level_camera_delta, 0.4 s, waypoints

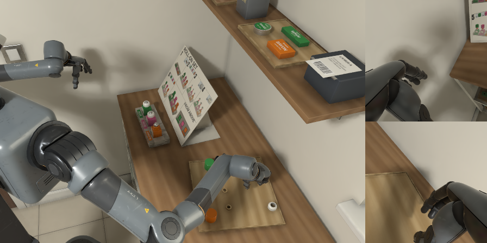R 286 971 672, 0 100 1, 81 0 59, 36, tips 17 21 124, 26 73 125, 6 73 125, -13 40 67. L -429 823 1111, 0 100 0, -24 0 -97, 96, tips 17 13 122, 29 -106 123, 6 -107 125, -18 -107 121. Camera 1059, 1 70 72, 100 -2 0

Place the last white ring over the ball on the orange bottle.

R580528445500508500501t500500500i500500500m500500500r500500499 L500500500
